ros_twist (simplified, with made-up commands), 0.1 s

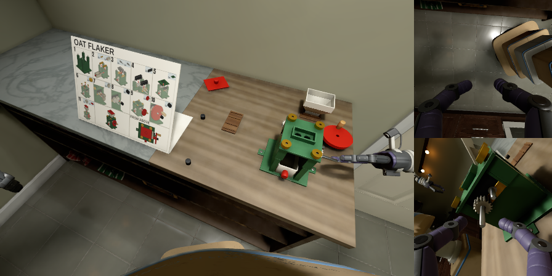R 310 -417 109, 26 95 -16, 43 -26 -86, 44, tips 0 -30 146, 0 30 146. L 270 332 256, 0 0 -100, -41 -91 0, 30, tips 0 24 146, 0 -23 146. Base. Camera 89 -11 572, 59 -7 -80, -13 -99 0

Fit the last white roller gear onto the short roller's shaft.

right_twist: {linear: {x: 0.101, y: -0.029, z: 0.122}, angular: {x: -0.64, y: -0.19, z: 0.01}}
right_gripper: {position: 0.044}
right_thumb: {thumb_x: 0.000, thumb_y: 0.000, thumb_z: 0.000}
right_index: {index_x: 0.000, index_y: 0.000, index_z: 0.000}
left_twist: {linear: {x: 0.000, y: 0.000, z: 0.000}, angular: {x: 0.00, y: 0.00, z: 0.00}}
left_gripper: {position: 0.030}
left_thumb: {thumb_x: 0.000, thumb_y: 0.000, thumb_z: 0.000}
left_index: {index_x: 0.000, index_y: 0.000, index_z: 0.000}
cmd_vel: {linear: {x: 0.000, y: 0.000}, angular: {z: 0.00}}
